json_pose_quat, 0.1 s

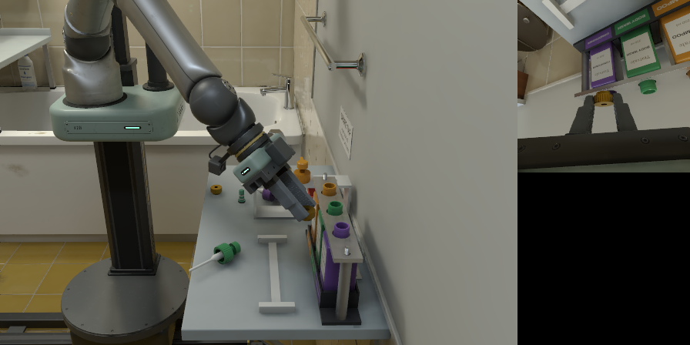R 627 501 170, 30 65 -70, -90 43 1, 26. Camera 1324 417 572, -90 1 -44, 1 100 0
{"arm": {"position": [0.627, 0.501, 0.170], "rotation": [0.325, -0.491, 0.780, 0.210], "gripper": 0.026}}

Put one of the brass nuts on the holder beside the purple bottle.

{"arm": {"position": [0.668, 0.531, 0.176], "rotation": [0.341, -0.448, 0.805, 0.187], "gripper": 0.020}}
